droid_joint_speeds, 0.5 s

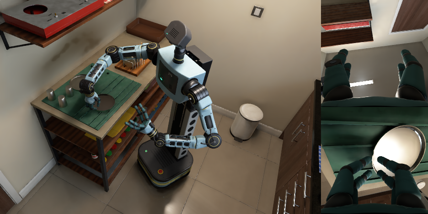R joints 75 40 -87 77 -98 92 8, 512 -254 909, -17 -9 -98, -86 -47 19, 11, tips 19 -13 131, 19 13 131, -19 14 131, -19 -14 131. L joints -11 44 -21 120 16 45 -66, 421 129 1147, 46 -60 66, 78 62 2, 112, tips 19 66 131, 19 -66 131, -19 -66 131, -19 66 131. Torso joints 746. Base. Camera 861 893 2128, -44 -54 -72, -83 55 10

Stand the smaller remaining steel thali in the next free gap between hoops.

[-0.06, -0.01, -0.02, -0.04, -0.03, -0.07, 0.00, 0.90, 0.000, 0.000, 0.000, 0.000, 0.000, 0.000, 0.000, 0.000, 0.000, 0.000, 0.000, 0.000, 0.00, 0.00, 0.00, 0.00, 0.00, 0.00, 0.00, 0.00, 0.000, 0.000, 0.000, 0.000, 0.000, 0.000, 0.000, 0.000, 0.000, 0.000, 0.000, 0.000, 0.000, 0.000, 0.000, 0.000]
